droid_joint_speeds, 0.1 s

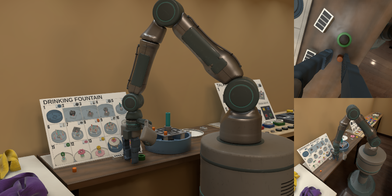R joints -30 37 126 0 17 -60, 398 215 13, 0 0 -100, -100 0 0, 29. Torso joints 180. Base. Camera -619 1073 470, 73 -67 -14, -68 -74 -1

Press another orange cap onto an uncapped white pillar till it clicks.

[0.00, 0.00, 0.00, 0.00, 0.00, 0.00, 0.99, 0.000, 0.000, 0.000, 0.00]
